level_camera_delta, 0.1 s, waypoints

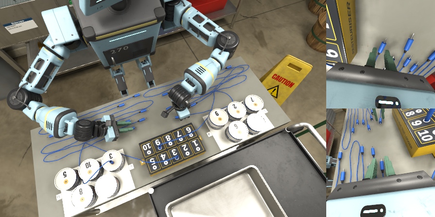R -173 828 312, 76 58 29, 36 0 -93, 22. L 76 856 381, 8 100 3, -37 1 93, 23. Base. Camera 876, -1 90 44, 100 1 0

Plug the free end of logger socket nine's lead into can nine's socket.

R500500500 L501482500497500510500 B501500500
